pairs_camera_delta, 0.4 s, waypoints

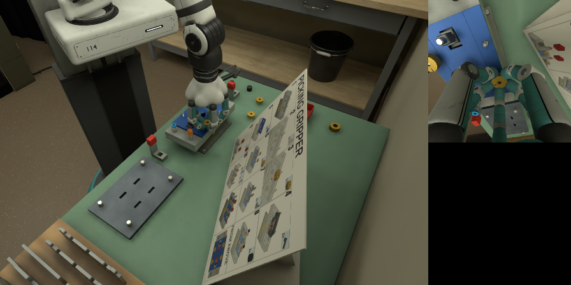R -18 -56 809, 1 68 73, -26 71 -66, 19, tips 0 -18 146, 16 -6 146, 9 14 146, -10 14 146, -17 -4 146. Base. Camera 636, -2 -68 -73

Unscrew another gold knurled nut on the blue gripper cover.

position x=+0 y=-1 z=+0 rotation rx=-0.5 ry=-32.5 rz=-35.0 grip=-15 thumb thumb_x=+0 thumb_y=+14 thumb_z=-8 index index_x=-22 index_y=+8 index_z=-14 middle middle_x=-12 middle_y=-18 middle_z=-13 ring ring_x=+12 ring_y=-17 ring_z=-13 little little_x=+22 little_y=+6 little_z=-14
